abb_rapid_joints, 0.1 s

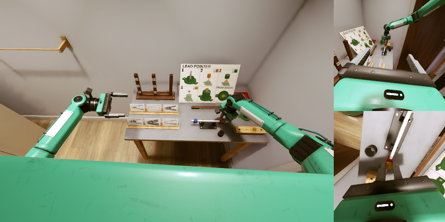R joints 38 38 -60 68 55 -70 -96, 602 -346 97, 0 0 -100, 85 53 0, 21. L joints 9 40 -16 86 128 -75 83, 521 247 329, 8 -99 -7, -100 -8 -6, 110. Torso joints 883. Base. Camera 125 4 911, 54 3 -84, 6 -100 0
T_ROB_R: MoveAbsJ [38.3,37.7,-60.4,67.9,55.4,-70.3,-96.2], vmax, fine, tool0;
T_ROB_R: g_MoveTo 20.5;
T_ROB_L: MoveAbsJ [8.6,39.9,-15.8,86.3,127.8,-75.3,83.1], vmax, fine, tool0;
T_ROB_L: g_MoveTo 110.0;
Set_torso [883.4];
Set_base [0.0,0.0,0.0];

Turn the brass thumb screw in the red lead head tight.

T_ROB_R: MoveAbsJ [36.0,36.5,-55.7,67.9,52.7,-72.1,-70.4], vmax, fine, tool0;
T_ROB_R: g_MoveTo 0.0;
Set_base [-0.1,-0.1,0.0];
